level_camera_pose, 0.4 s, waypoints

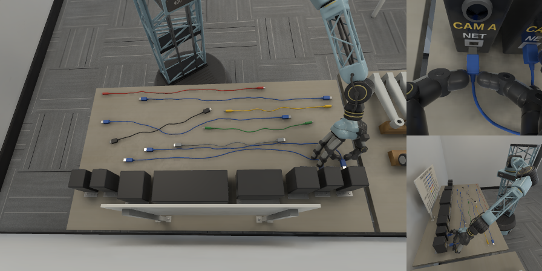R 489 934 264, -3 73 -68, -100 -2 2, 9, tips 0 -19 159, 30 94 177, 0 13 161, -30 95 177. Base. Camera 976, -7 92 38, 100 7 0
R622733316497573432400498502009t500500500i500500500m500500500r500500500 B500500500

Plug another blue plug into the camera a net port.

R622733314494573432400496504000t500512493i500500499m500482489r500499500
